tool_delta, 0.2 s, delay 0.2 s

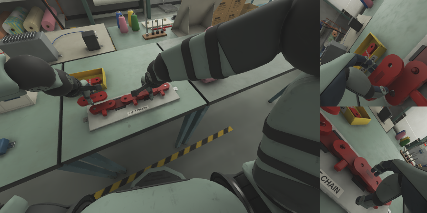R -52 390 351, 1 100 0, -42 1 91, 63, tips 13 1 104, 20 77 105, 5 77 106, -8 34 55. L -295 385 316, 0 100 1, 39 1 -92, 43, tips 12 -9 104, 20 -64 105, 5 -64 105, -8 -35 47. Base. Camera 458, 0 82 57, 100 0 0

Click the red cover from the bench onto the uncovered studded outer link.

R500499489501500500499t500500500i499500500m500500500r500500500 L584509498500501500485t503466492i498516497m500515496r500500500 B500500500
